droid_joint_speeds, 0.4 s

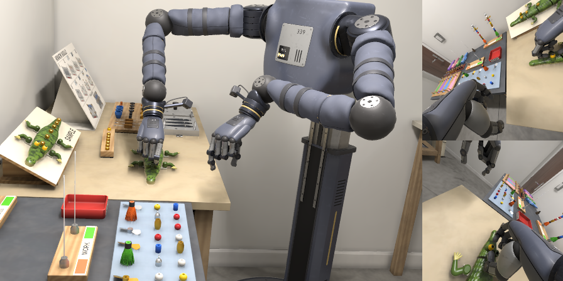R joints 84 44 -124 102 67 -16 12, 489 -127 33, 2 3 -100, 51 86 4, 11, tips 18 28 106, 18 65 108, 7 44 73, -10 40 63, -21 39 58. L joints 57 40 -87 130 22 -91 88, 420 100 103, 0 0 -100, -100 0 0, 34, tips 15 -13 124, 15 -80 125, 6 -43 74, -10 -41 66, -21 -39 60. Torso joints 794. Base. Camera 1177 1020 527, -58 -76 -29, -81 59 9

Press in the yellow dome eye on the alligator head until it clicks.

[0.04, 0.01, 0.00, 0.03, 0.03, -0.03, 0.00, 0.88, 0.000, 0.000, 0.000, 0.000, 0.000, 0.000, 0.000, 0.000, 0.000, 0.000, 0.000, 0.006, 0.000, 0.000, 0.000, 0.00, 0.00, 0.00, 0.00, 0.00, 0.00, 0.00, 0.65, 0.000, 0.000, 0.000, 0.000, 0.000, 0.000, 0.000, 0.000, 0.000, 0.000, 0.000, 0.000, 0.000, 0.000, 0.000, 0.000, 0.000, 0.000, 0.000]
